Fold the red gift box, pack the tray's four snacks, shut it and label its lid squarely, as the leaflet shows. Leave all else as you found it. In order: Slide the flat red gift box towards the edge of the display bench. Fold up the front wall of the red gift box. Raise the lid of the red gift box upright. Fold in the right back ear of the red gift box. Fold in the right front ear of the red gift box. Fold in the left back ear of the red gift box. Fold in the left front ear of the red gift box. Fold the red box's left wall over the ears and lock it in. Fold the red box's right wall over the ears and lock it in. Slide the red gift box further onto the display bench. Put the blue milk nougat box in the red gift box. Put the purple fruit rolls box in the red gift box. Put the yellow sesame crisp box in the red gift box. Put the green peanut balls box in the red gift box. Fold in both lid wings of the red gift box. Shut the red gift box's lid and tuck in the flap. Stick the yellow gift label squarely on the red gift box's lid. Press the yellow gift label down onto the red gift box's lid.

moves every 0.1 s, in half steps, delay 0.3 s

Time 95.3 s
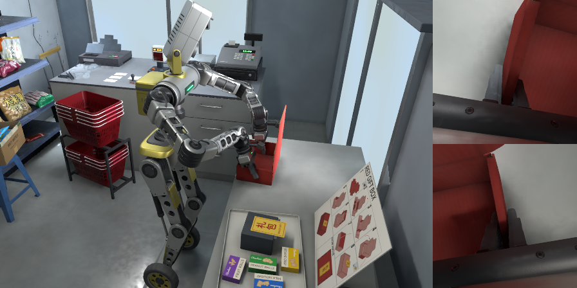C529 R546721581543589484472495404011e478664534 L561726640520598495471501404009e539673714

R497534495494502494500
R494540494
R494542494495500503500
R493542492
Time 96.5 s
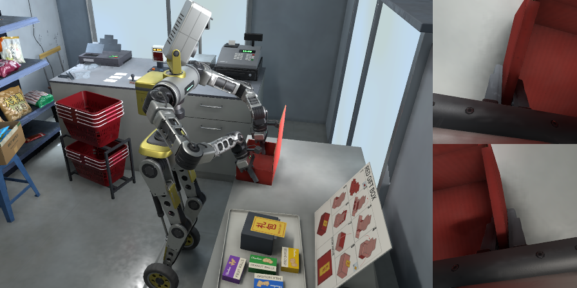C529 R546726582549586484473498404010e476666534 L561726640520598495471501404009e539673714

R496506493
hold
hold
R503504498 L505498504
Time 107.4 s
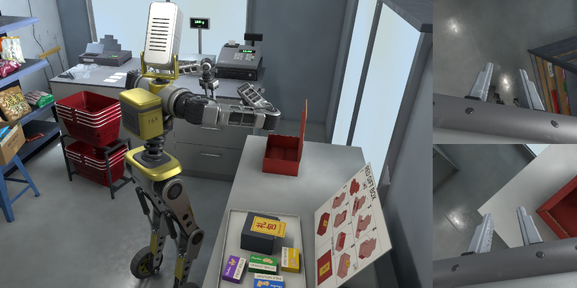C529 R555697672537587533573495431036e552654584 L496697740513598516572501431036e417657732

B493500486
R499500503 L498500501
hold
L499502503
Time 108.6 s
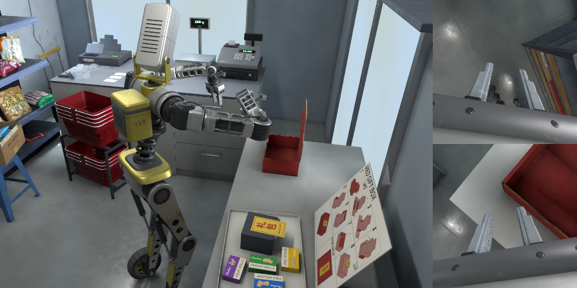C529 R554697652541587528563495423036e542654565 L504697727515598514564501423036e425657728

R494502368497532506500
R496502367497534506503e464480396
R496504367497536506506e456474397
R493502366498540508500
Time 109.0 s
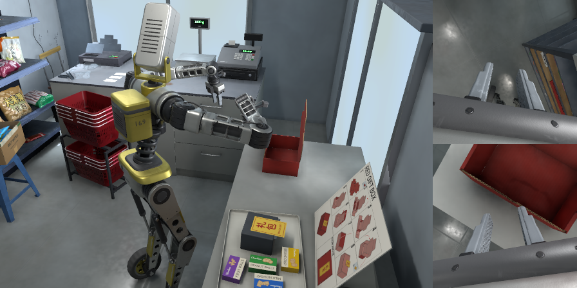C529 R553697629543588519548496412039e540653547 L504697727515598514564501423036e425657728

R493502366499544507506
R493500366499548507500
R492500367498550508506
R493500369499550507500
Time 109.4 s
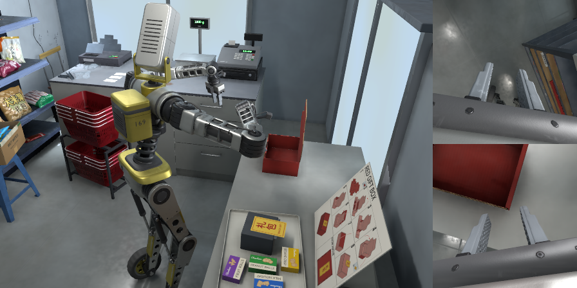C529 R552698600542591506523496403045e530648524 L504697727515598514564501423036e425657728

R493500369499550507507
R492500367501552506500
R493498366501554506508e406472454
R493498369501552506500e412478467
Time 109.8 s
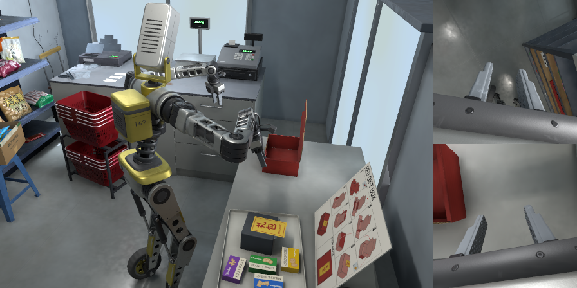C529 R551698571536593492486497401057e512641506 L504697727515598514564501423036e425657728

R491498370503552505508
R490500368503552505500
R492500367505550504508
R492498367504548503500
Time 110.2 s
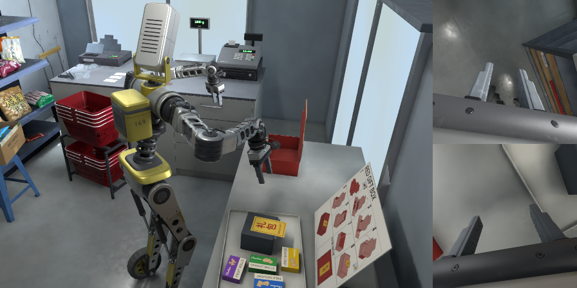C529 R549698541526595481449497414072e492634496 L504697727515598514564501423036e425657728

R490498368504546503507e457494497
R489500371504544503500e469504497
R489500371503542501504e478504498
R490502368503542501500e490504499
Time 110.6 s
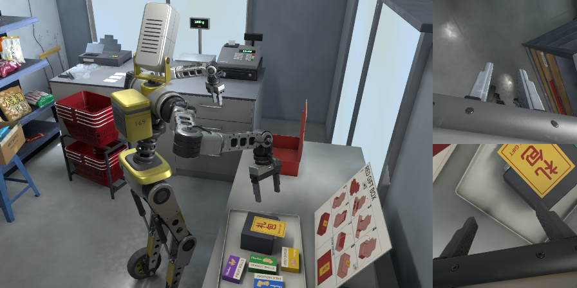C529 R548697512514596476420497440088e477629493 L504697727515598514564501423036e425657728

R488506369503540501500
R488510369503538498500
R487516372502538499500
R489528378502538499500
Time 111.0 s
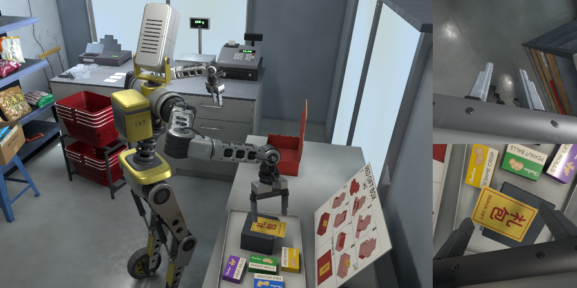C529 R545698483505597476405497469099e472630492 L504697727515598514564501423036e425657728

R490540393501538497503
R493542426501530497500
R497534458499520498500
R500520484499512498500
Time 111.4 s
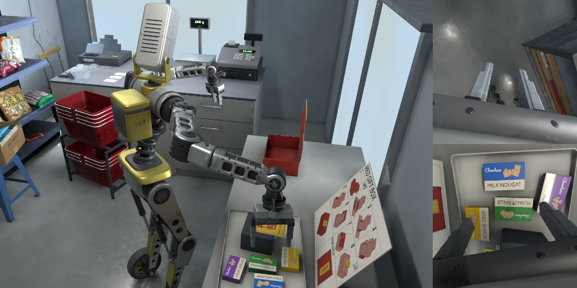C529 R542701455499598479400498499099e477633492 L504697727515598514564501423036e425657728

hold
hold
hold
hold
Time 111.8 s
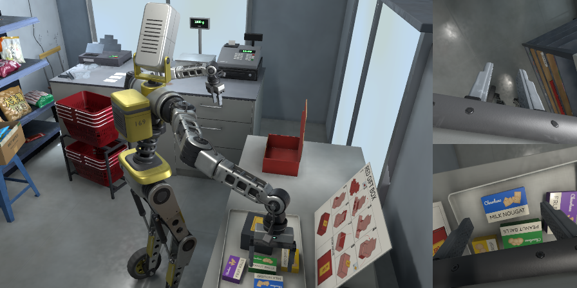C529 R541709443497598480401500516102e484638493 L504697727515598514564501423036e425657728

hold
R499522498500498500500
R499546498500496500500
R501560497500496500500
R501564497
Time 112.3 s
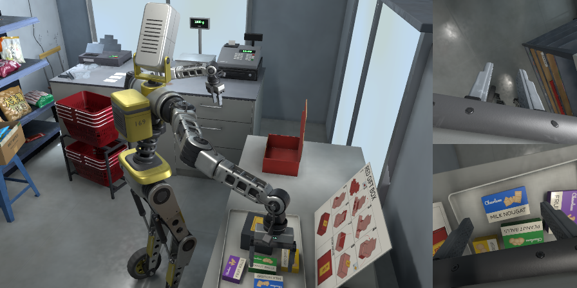C529 R541709444497598480401500516102e484638493 L504697727515598514564501423036e425657728

R500556500
R500542500
R500522500
R500506500500498500500
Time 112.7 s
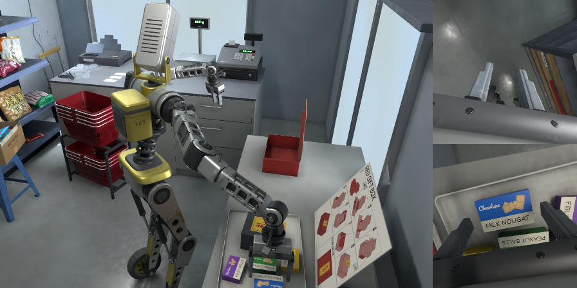C529 R541721443497598480401500514102e488643494 L504697727515598514564501423036e425657728

R500500500
R500500500500500500496
hold
R500500500500500500496
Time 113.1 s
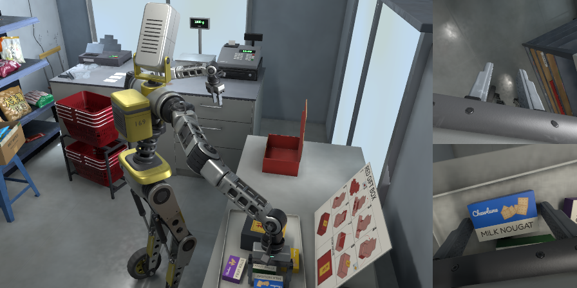C529 R541727443497598480401500514102e490645495 L504697727515598514564501423036e425657728

hold
R500498500500500500496
hold
R500500500500500500496
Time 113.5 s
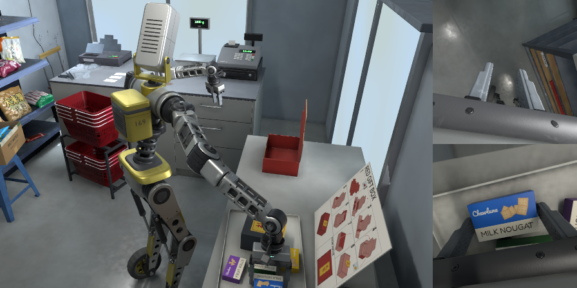C529 R541727443497598480401500514094e490645495 L504697727515598514564501423036e425657728

hold
R500500500500500500496
hold
R500500500500500500496
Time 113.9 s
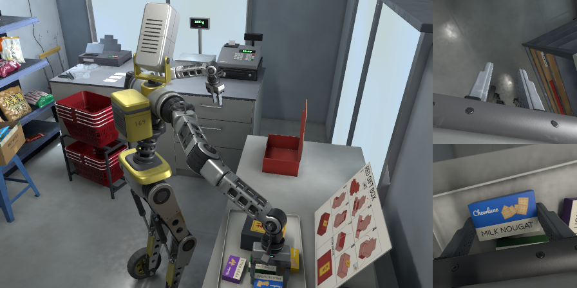C529 R541727443497598480401500514087e490645495 L504697727515598514564501423036e425657728

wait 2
R500480500500500500506
R499454503
R500422512502496499500
R504400528502488499500
R511402560505478497500e443460493
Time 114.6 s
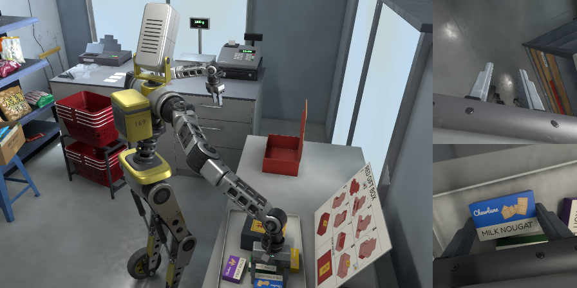C529 R541725443497598480401500514085e489644494 L504697727515598514564501423036e425657728

R518420593507470496500e444470495
R521440614507470496500
R524456624505472497500
R527468629503476498500
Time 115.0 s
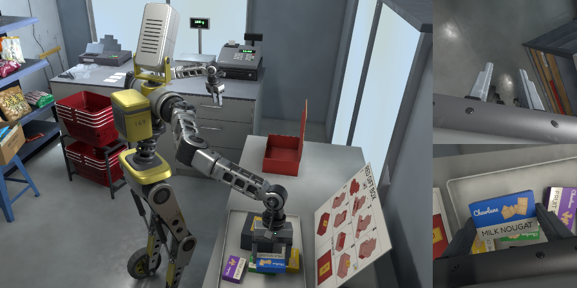C529 R542706450500598481400501505085e479636492 L504697727515598514564501423036e425657728

R528476631503478498500
R529480633503478498500
R529484633503478498500e526504501
R529488633503478498500e540512502
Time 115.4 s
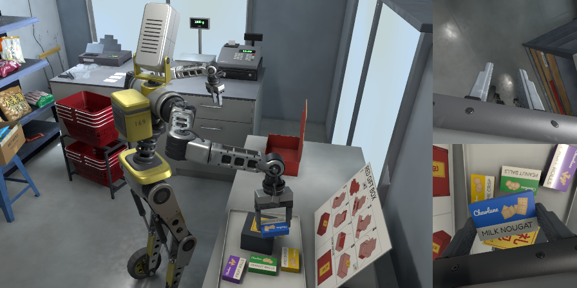C529 R547695476507599484401504484085e473631492 L504697727515598514564501423036e425657728

R531490632502476499500e554512506
R531490632501476497500e566512511
R530494630501476497500e576518517
R531496629501474497500
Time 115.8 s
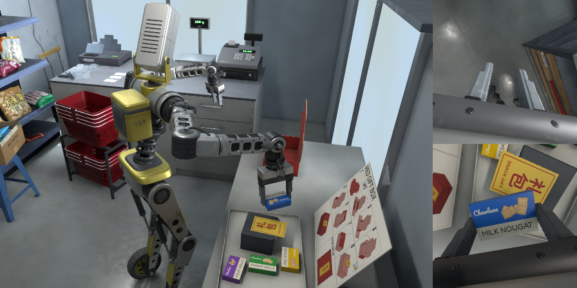C529 R553691505511599487406506467085e478631493 L504697727515598514564501423036e425657728

R531498629499472498500
R532500631499472498500
R534502630499472498500
R535506627499468498500
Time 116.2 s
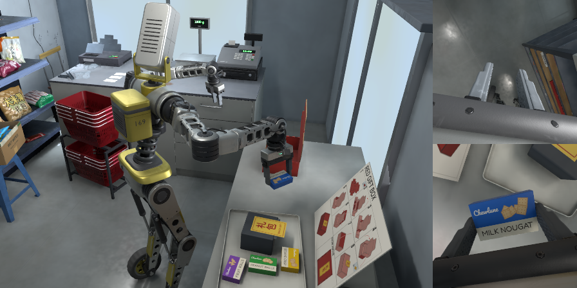C529 R560689534514598489414507450085e494634496 L504697727515598514564501423036e425656728

R535508627499466498500
R535512627497464499500
R538514628496464497500
R539520627496460497500e568524600
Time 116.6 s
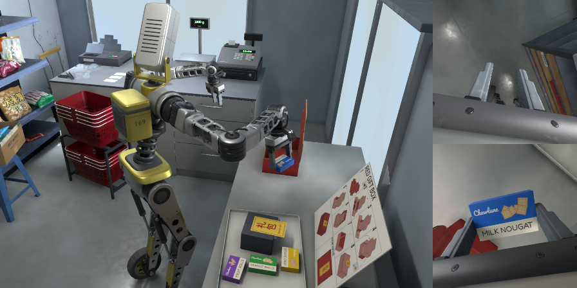C529 R567690562517598492427507432085e516641508 L504697727515598514564501423036e425657728

R542528623495458498500
R544538615496458500500
R543546602494460501500
R536542572494470501500
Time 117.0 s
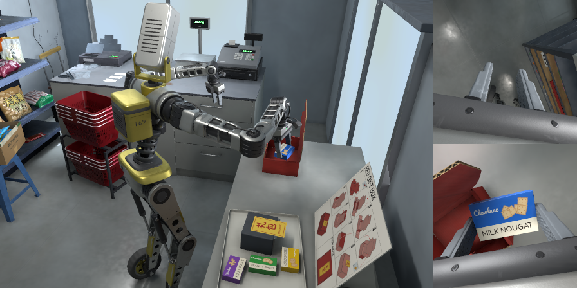C529 R575693590520598494449505414085e533648529 L504697727515598514564501423036e425657728

R525530544498480501500
R513516518500490500500
hold
hold
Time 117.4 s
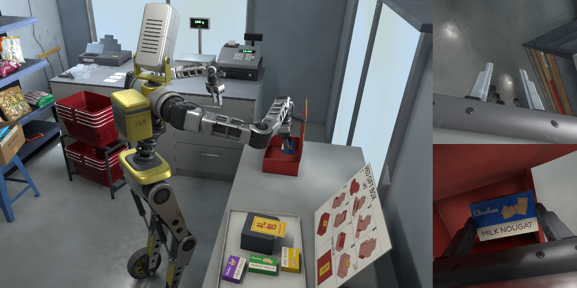C529 R584702612520598495475500403085e541653551 L504697727515598514564501423036e425657728

hold
R503516498
R508532498
R508550498
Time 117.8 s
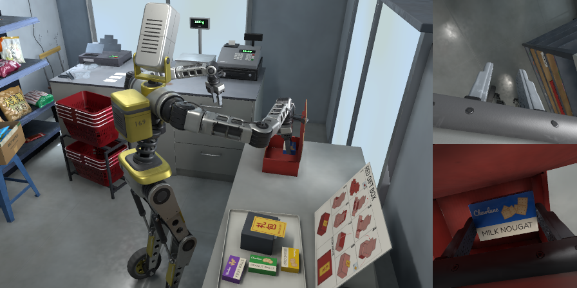C529 R585704615520598496479500402085e541654553 L504697727515598514564501423036e425657728

R506564499
R503568501e497520506
R500562500e497518506
R499546498e497514504
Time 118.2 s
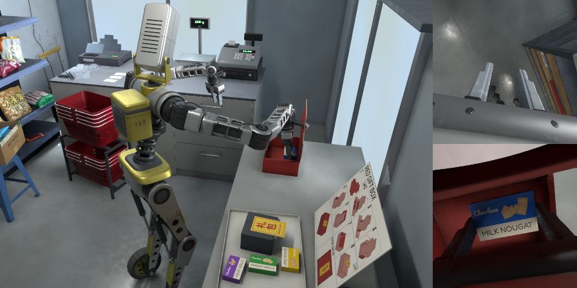C529 R587712614520598496479500402085e541656554 L504697727515598514564501423036e425657728

R499530498
R500518500
R500514500500500500510
R500508500500500500508
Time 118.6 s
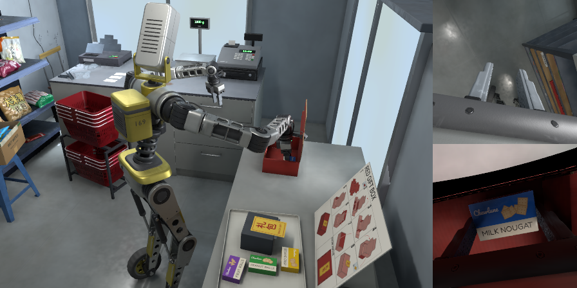C529 R587724614520598496479500402085e540660555 L504697727515598514564501423036e425657728

hold
hold
hold
hold
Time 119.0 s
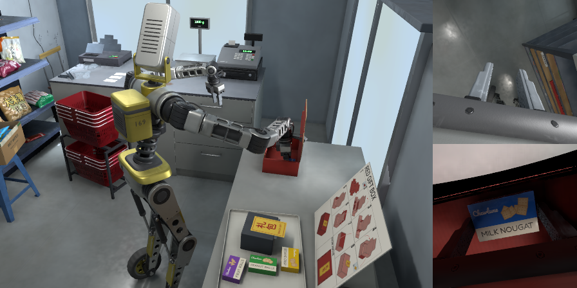C529 R587727614520598496479500402093e539662555 L504697727515598514564501423036e425657728

R498478501
R497452502
R494420501
R488400495501502502500
R478402469507504505500
R466418436513506511500
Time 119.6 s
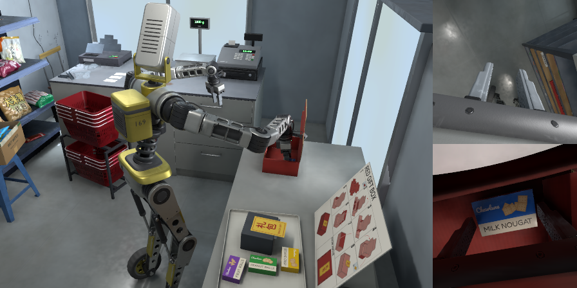C529 R587722614521598496479500402093e540660554 L504697727515598514564501423036e425657728

R454442406515506514500
R447464390513506515503e452468382
R445478382511506515500
R444482380510506513500
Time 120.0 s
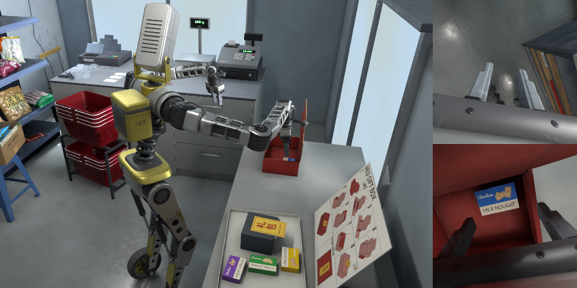C529 R582701607517599500476505403093e539653544 L504697727515598514564501423036e425657728

R445488377509504511500
R446492379506502510503
R445494377506502510500
R446496379505504509500
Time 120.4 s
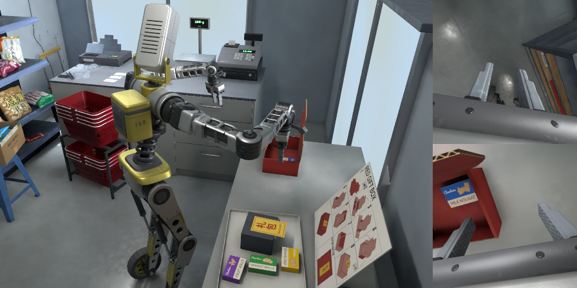C529 R570695582507599509471511405096e526646518 L504697727515598514564501423036e425657728

R446498379503504510500
R446500379502502508500
R446500379501500506500
R446502379501500506503e410480479
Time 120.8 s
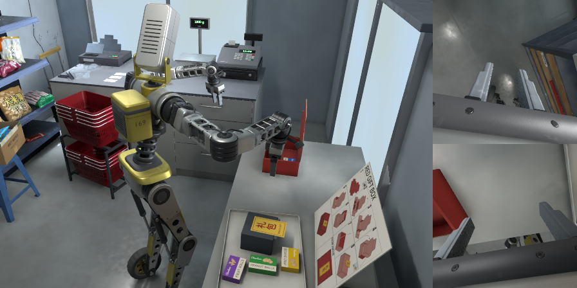C529 R559693556501599514469513406099e504637501 L504697727515598514564501423036e425657728

R447504381501502506500
R447506381501502506500
R447508378498500505500
R447510378498500505500
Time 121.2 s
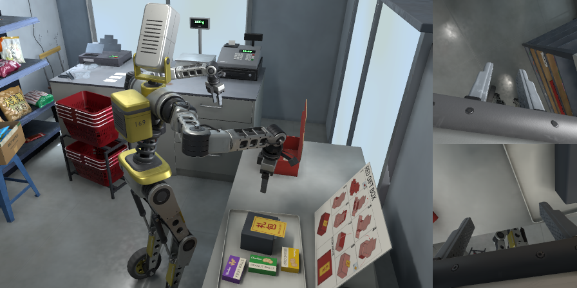C529 R547693529496599515467513406100e482629494 L504697727515598514564501423036e425657728

R447514381497500506500
R447516381496500505500e472506500
R448520383496500505500e477512499
R448526383494500506500
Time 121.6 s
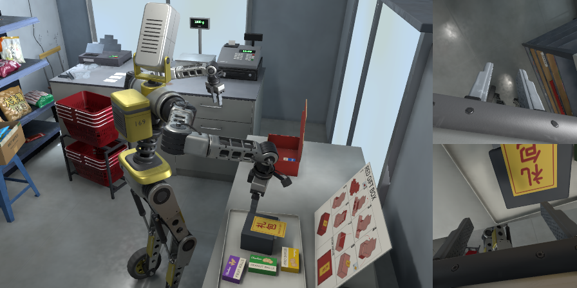C529 R535695502493598516466513407102e468627493 L504697727515598514564501423036e425657728

R452536387491500508500
R456544397489500509500
R468540424490500506500
R481530453491500505500
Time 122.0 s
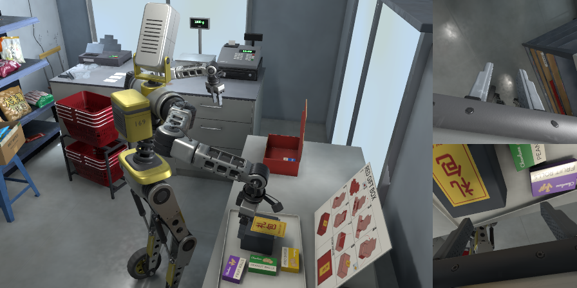C529 R523700476489598514465509407102e464629493 L504697727515598514564501423036e425657728

R493518479
hold
hold
hold
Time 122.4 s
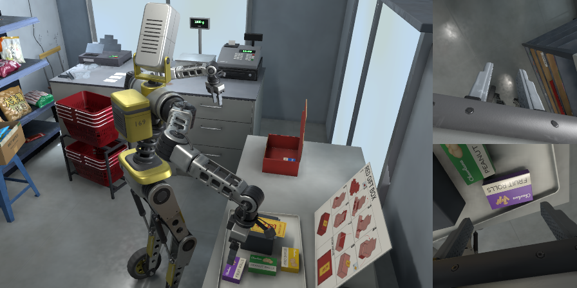C529 R516708459484598507464501407102e467632492 L504697727515598514564501423036e425657728

hold
hold
hold
R501500502
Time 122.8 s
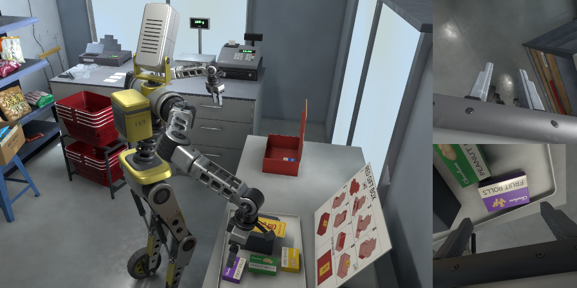C529 R516709458484598506465500406102e467632492 L504697727515598514564501423036e425657728

hold
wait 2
R499522498500498500500
R498546497500496500500
R500562496500496500500
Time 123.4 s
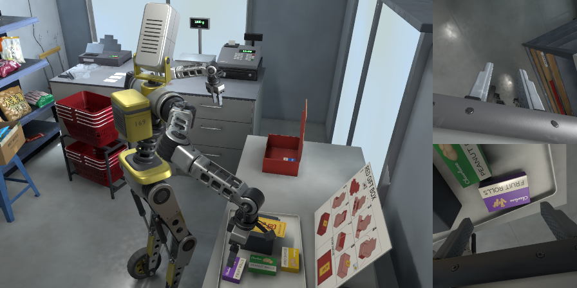C529 R516709458484598506465500406102e467632492 L504697727515598514564501423036e425657728

R500564496500496500500
R499556498
R500542500
R500524500
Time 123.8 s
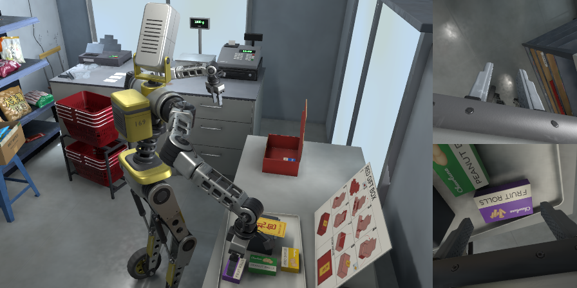C529 R516719458484598506467500406102e469636492 L504697727515598514564501423036e425657728

hold
hold
R500498500500500500496
hold
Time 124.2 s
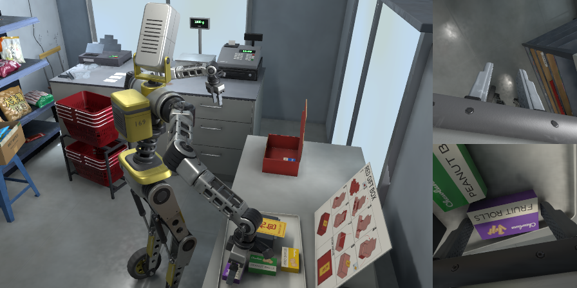C529 R516727458483598506468500405102e472641492 L504697727515598514564501423036e425657728

R500500500500500500496
hold
R500500500500500500496
hold
